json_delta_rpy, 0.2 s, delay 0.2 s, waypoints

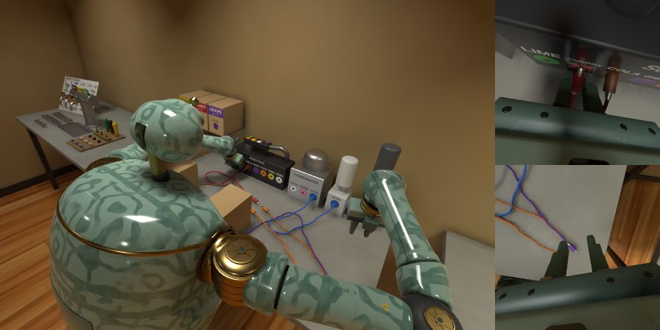R 493 -392 203, 24 8 -97, 35 -94 0, 30. L 751 266 48, 56 1 -83, -1 -100 -1, 17. Base. Camera -142 -419 732, 70 50 -51, 60 -80 4

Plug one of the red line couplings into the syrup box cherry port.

{"right": {"position": {"x": 1.4, "y": 0.2, "z": -0.9}, "rotation": {"roll": 0.0, "pitch": 0.1, "yaw": 0.0}}, "left": {"position": {"x": 11.7, "y": 1.4, "z": 8.0}, "rotation": {"roll": -0.1, "pitch": -1.4, "yaw": 0.1}, "grip": 0.00}, "base": {"forward": -0.3, "left": -0.1, "turn_left": 0.0}}
